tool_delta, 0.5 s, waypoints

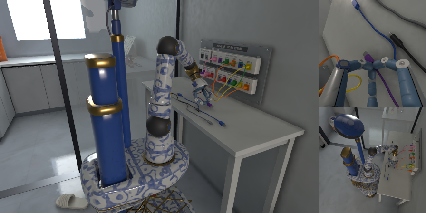R 263 416 1023, 38 79 -49, -48 61 63, 2, tips 0 -7 130, 9 4 132, -9 4 132. Base. Camera 443, 0 39 92, 100 1 0

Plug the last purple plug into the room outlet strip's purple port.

R502497495500500500498t500506497i489495493m510495493 B500500500
